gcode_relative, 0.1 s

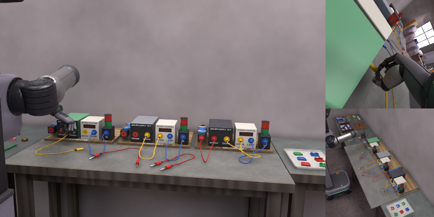R 538 -34 43, -3 0 -100, -6 -100 0, 0, tips 14 31 90, 16 44 92, 6 38 53, -9 36 48. Base. Camera -897 -689 469, 97 14 -19, 15 -99 1

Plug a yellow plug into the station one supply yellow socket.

G91 G1 X0.8 Y0.9 Z-0.5
